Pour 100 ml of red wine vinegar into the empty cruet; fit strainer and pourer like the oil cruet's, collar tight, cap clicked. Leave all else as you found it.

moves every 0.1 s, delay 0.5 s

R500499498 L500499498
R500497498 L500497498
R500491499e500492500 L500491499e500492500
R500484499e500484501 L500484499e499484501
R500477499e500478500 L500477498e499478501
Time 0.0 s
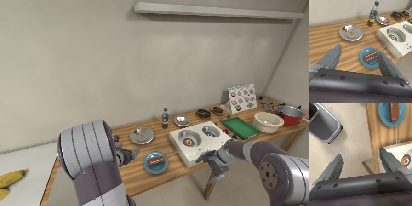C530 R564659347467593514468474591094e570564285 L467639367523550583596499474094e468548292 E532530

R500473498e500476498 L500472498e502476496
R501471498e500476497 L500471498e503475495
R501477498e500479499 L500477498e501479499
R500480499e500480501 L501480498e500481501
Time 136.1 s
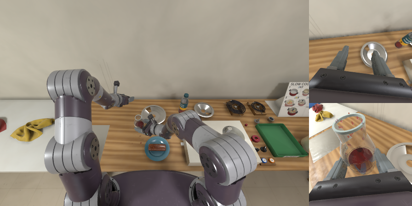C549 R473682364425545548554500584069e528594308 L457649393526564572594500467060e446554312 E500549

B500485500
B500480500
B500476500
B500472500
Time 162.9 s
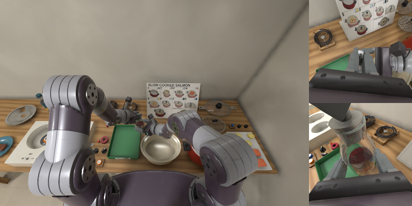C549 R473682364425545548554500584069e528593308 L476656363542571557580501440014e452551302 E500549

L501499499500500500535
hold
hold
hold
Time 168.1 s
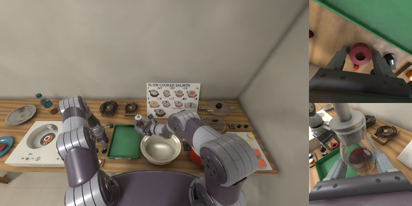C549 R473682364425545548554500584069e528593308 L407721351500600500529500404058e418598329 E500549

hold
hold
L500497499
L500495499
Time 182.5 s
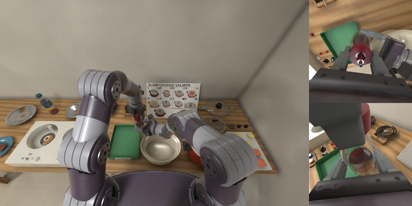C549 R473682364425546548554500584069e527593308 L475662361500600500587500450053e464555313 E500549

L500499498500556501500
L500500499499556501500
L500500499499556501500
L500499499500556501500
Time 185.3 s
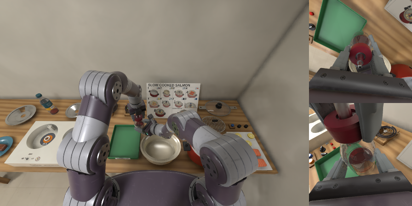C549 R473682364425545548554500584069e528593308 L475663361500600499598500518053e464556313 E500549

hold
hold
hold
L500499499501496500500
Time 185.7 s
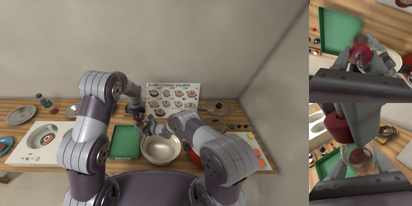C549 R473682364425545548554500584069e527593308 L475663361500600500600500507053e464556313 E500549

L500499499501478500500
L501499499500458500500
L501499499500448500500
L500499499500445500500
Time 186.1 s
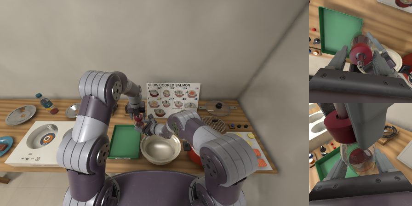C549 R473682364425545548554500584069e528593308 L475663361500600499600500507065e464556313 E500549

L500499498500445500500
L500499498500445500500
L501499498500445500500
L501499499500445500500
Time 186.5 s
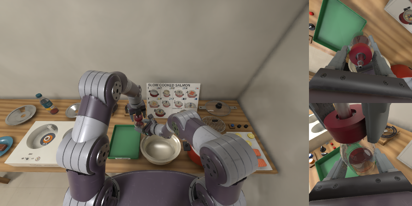C549 R473682364425545548554500584069e528593308 L475663361500600500584500554065e464556313 E500549

L500499499500446500500
L500499499500446500500
L500499499500446500500
L500499499500448500500
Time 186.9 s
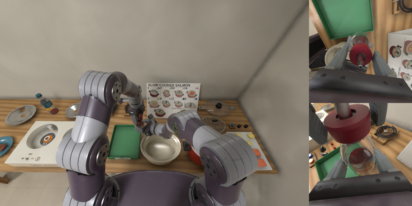C549 R473682364425545548554500584069e528593308 L475663361500600500519500598065e464556313 E500549

L500499499500468500500
L501499499500488500500
hold
L500499498
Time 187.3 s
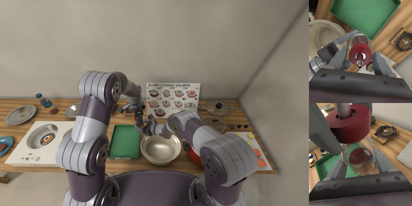C549 R473682364425545548554500584069e528593308 L475663361500600500443500582065e464556313 E500549

L500499498500500500482
hold
hold
hold
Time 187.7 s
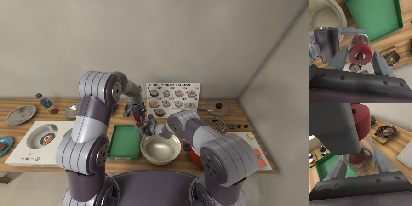C549 R473682364425545548554500584069e528593308 L475663361500600500422500562065e464557313 E500549

hold
L500499499500500500493
L500499499500500500504
hold
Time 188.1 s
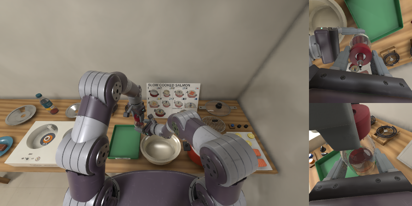C549 R473682364425545548554500584069e528593308 L475663361500600500422500562053e464556313 E500549

L500499499500503500500
L500499499500520500500
L500499499500537500500
L500499498501546500500
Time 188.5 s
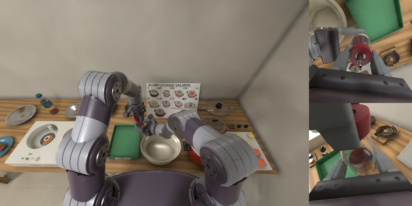C549 R473682364425546548554500584069e528593308 L475663361500600499422500562053e464557313 E500549

L501499498500547500500
L501499498500540501500
L500499499500533501500
L500500499500530501500
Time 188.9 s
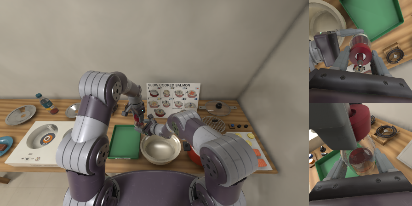C549 R473682364425546548554501584069e527593308 L475663361500600499442501581053e464557313 E500549

L500500498500529501500
L500499498500529501500
L500499498500530501500
L500499498499530501500
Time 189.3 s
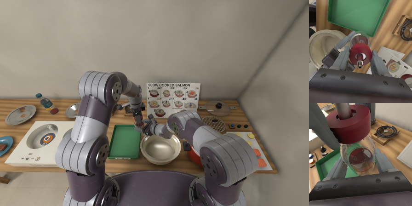C549 R473682364425545548554501584069e528593308 L475663361500600500497500600053e464556313 E500549

R500499498500497499500 L499500498499530501500
R500498499500499500500 L501499499501490500500
hold
hold
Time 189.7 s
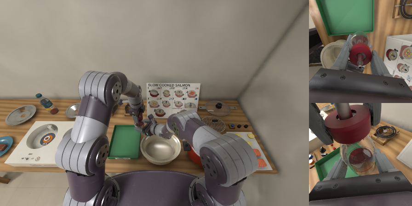C549 R473682364426545550556500583069e527593308 L475663361500600500537499593053e464556313 E500549

hold
hold
L500499499501505499500
L501499499501510499500
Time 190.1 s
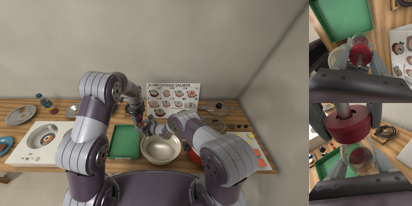C549 R473682364425545549555500584069e528593308 L475663361499600500540500592053e464556313 E500549

L501500499500509500500
L501500498500505500500
hold
hold
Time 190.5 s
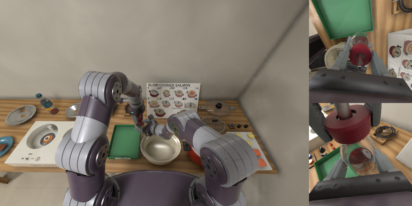C549 R473682364426545551556500583069e527593307 L475663362500600500541500591052e464556313 E500549

L500499499
hold
L500499499500502500515
hold
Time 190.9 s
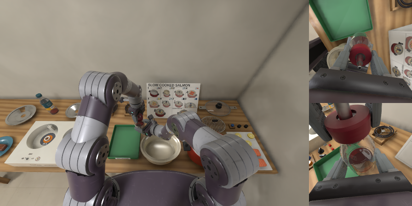C549 R473682364427545552558500582069e527593307 L475663362500600500546500589052e464557313 E500549

hold
hold
hold
hold
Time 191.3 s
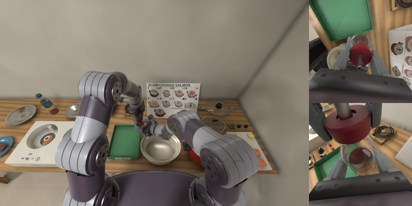C549 R473682364427545551557500582069e527593307 L475663362500600500547500588064e464557313 E500549

L501496498
L501490498
L500481498
L500471498
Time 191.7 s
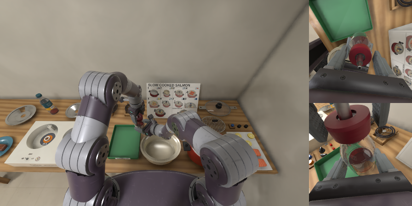C549 R473682364426545550556500583069e527593307 L475663362500600500548500588067e464557313 E500549

L497467500500496500500
L492473500500490500500
L484485501500479500500
L474498503500467500500
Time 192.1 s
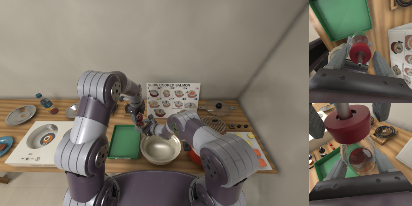C549 R473682364426545550556500583069e527593307 L475659361500600500548500588067e463555311 E500549

L467509504500458500500
L463515505500452500500
L463517505500450500500
L463518505500450500500
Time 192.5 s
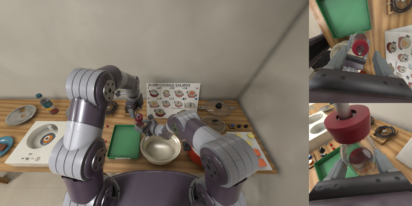C549 R473682364426545550556500583069e527593308 L471648362500600501533499594067e461550307 E500549

L463519506500451500500
L463521506500450500500
L464521506500451500500
L464522506500451500500
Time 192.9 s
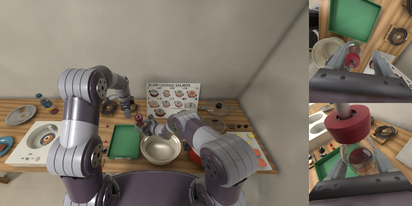C549 R473682364426545550556500583069e527593307 L457654364501600500468500595067e454553310 E500549

L464522507500451501500
L464524507500450501500
L466526508500450501500
L467528508501450501500
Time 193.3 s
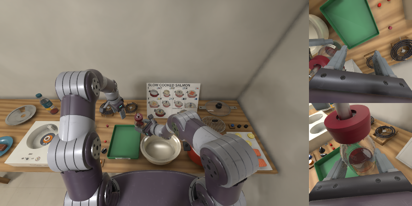C549 R473682364426545550556500583069e528593307 L441663367501600500413501549067e446559316 E500549

L468530509501450501500
L469531510501450500500
L472534511500450500500
L475538512500451501500
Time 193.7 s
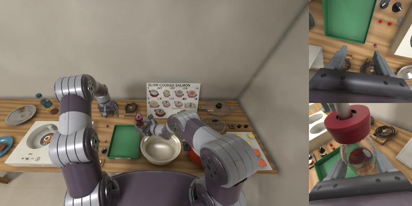C549 R473682364426545550556500583069e528593307 L426673371501600499402501479067e437568322 E500549

L480541513501451501500
L486541513501454501500
L492537511501461501500
L497527508501472501500
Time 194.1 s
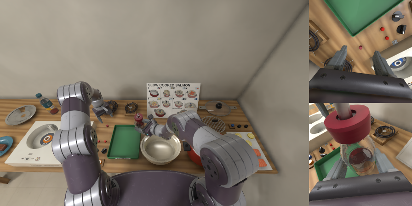C549 R473682364426545550556500583069e528593307 L413687375501600499442500419067e429582327 E500549

L500516504501483500500
L501505502
hold
hold
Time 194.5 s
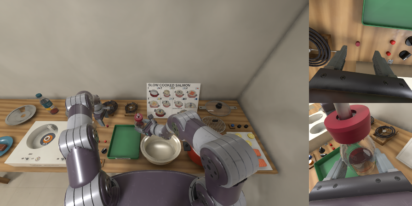C549 R473682364426545550556500583069e528593307 L406704381501600499503499400067e424600332 E500549

hold
L500505498500499501500
L500511498
L499517498500499501500
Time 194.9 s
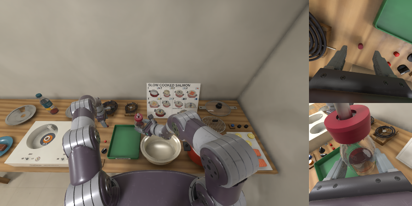C549 R473682364426545550556500583069e528593307 L406708382501600500519500402067e424605332 E500549

L499521498501499501500
L500522498
L500518499
L501512499
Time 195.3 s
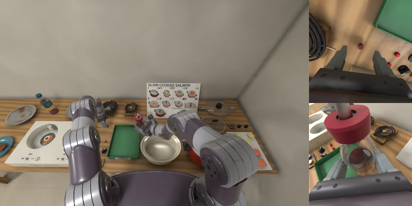C549 R473682364426545550556500583069e528593307 L405711382500600500519500402067e424607333 E500549

L501507499
L501503499
hold
hold
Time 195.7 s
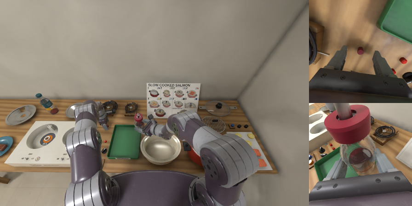C549 R473682364426545550556500583069e528593307 L405720382500600500520500402067e424616333 E500549

L501498499500500500460
L501498499500500500460
L501499499500500500460
L501499498500500500475
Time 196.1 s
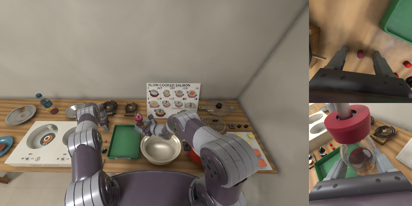C549 R473682364426545550556500583069e528593307 L405722382500600500520500402067e424618333 E500549

hold
hold
hold
hold
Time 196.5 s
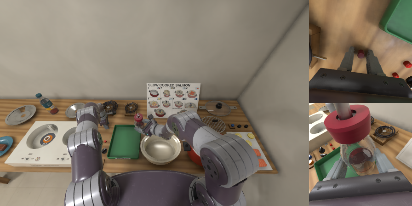C549 R473682364426545550556500583069e528593307 L405722382500600500520500402025e424619333 E500549

hold
hold
L501498499
L501494499
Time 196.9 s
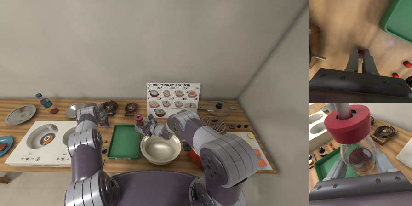C549 R473682364426545550556500583069e528593307 L405722382500600500520500402016e423618333 E500549

L501488499
L501479498500499501500
L502470496500497500500
L504462492500494500500
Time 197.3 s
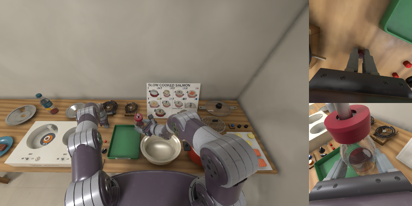C549 R473682364426545550556500583069e528593307 L405722382500600500520500402016e423618333 E500549

L506455488500491500500
L511452485499489500500
L517451484499488499500
L524452484499489499500
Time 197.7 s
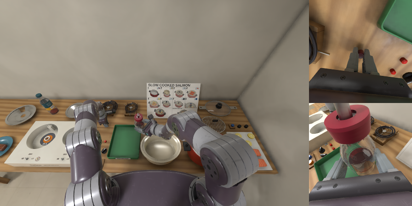C549 R473682364426545550556500583069e528593307 L405714381499600501522501402016e424610332 E500549

L529454484499490500500
L533457485499491500500
L536459487499493499500
L540462488499494499500
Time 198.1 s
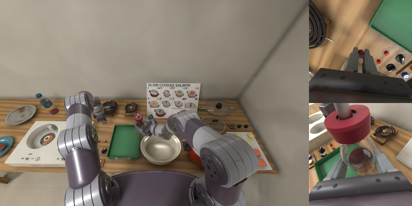C549 R473682364426545550556500583069e528593307 L409696376499600501536501407016e426589329 E500549

L542464488499494500500
L544466488499495500500
L545467489500496499500
L547468490500497499500
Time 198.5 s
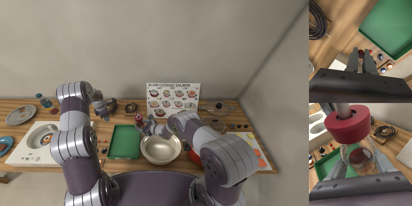C549 R473682364426545550556500583069e528593307 L421678371499600501548501412016e435571323 E500549

L547470490499498499500
L548472491499498499500
L548473491
L547474491500498500500
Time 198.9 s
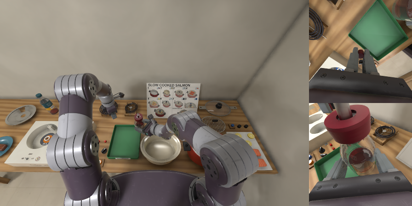C549 R473682364426545550556500583069e527593307 L439664366499600501554502416016e446559315 E500549

L543477492
L534482494
L523488496
L512494497
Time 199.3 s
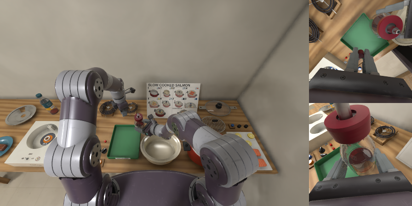C549 R473682364426545550556500583069e527593308 L458652363499600501556501417016e455552308 E500549

hold
L501499499
hold
hold
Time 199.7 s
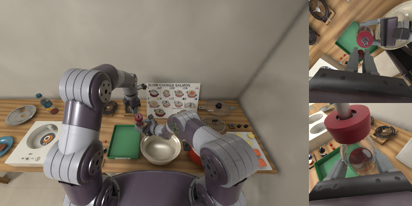C549 R473682364426545550556500583069e527593308 L472645361498600501557501418016e461549304 E500549

L502501499
L502503499
L503504500
L503504500
